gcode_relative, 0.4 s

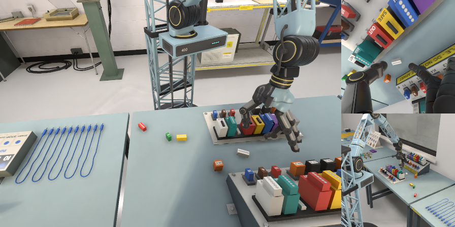R 718 -52 109, 8 -18 -98, 92 39 1, 55, tips 0 -40 176, 30 123 158, 0 38 178, -30 124 157. Camera 964 -509 585, -67 30 -68, 44 90 -3

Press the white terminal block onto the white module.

G91 G1 X12.9 Y-37.8 Z-35.5 A-4.1 B-1.8 C15.6 S55.9
